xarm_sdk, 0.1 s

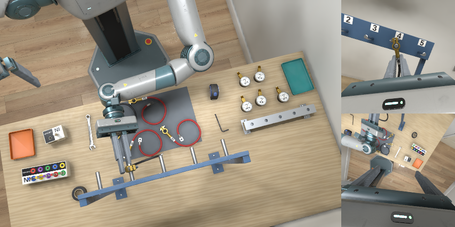R 382 -358 1383, 0 0 -100, 0 -100 0, 128. L 678 -219 1199, 96 -25 16, -29 -86 42, 13. Base. Camera 738 -94 2051, -16 9 -98, 50 86 0
right.set_servo_cartesian([381.7, -357.6, 1382.9, -179.9, 0.1, 0.0])
right.set_gripper_position(850)
left.set_servo_cartesian([678.2, -219.0, 1199.2, 68.6, -63.2, 94.9])
left.set_gripper_position(87)
base.move(0.0, 0.0, 0.0)

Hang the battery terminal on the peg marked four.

right.set_servo_cartesian([381.6, -357.4, 1383.0, -179.9, 0.1, 0.0])
left.set_servo_cartesian([696.9, -224.5, 1198.3, 68.4, -63.3, 94.9])
left.set_gripper_position(0)
base.move(0.1, 0.1, 0.0)
